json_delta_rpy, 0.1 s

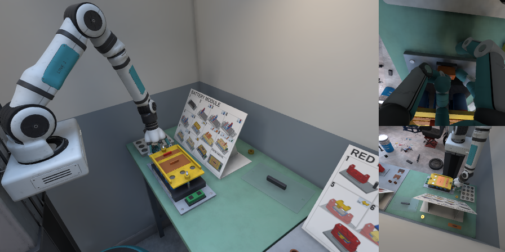R 456 103 30, 0 -23 -97, 70 -69 16, 28, tips 0 12 128, 47 -15 147, 21 27 148, 13 -16 92, -24 -7 147. Base. Camera 234 -721 656, 38 78 -49, 87 -48 -10

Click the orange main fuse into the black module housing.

{"arm": {"position": {"x": -0.2, "y": 0.3, "z": 8.8}, "grip": 0.20, "thumb": {"thumb_x": 0.0, "thumb_y": 3.3, "thumb_z": -2.0}}}
